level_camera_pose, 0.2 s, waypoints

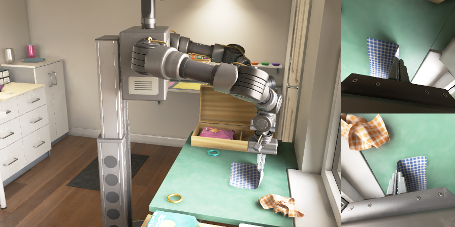R 368 625 1252, 4 99 13, -97 0 25, 2. L 428 630 1477, -4 99 -14, 97 0 -25, 2. Base. Camera 742, 0 31 95, 100 -1 0
R592656563504599513403500525002 L607657619496599486597500475002 B500500500

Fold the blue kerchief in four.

R591657563506599512403503524003 L606658620499599485597498476003
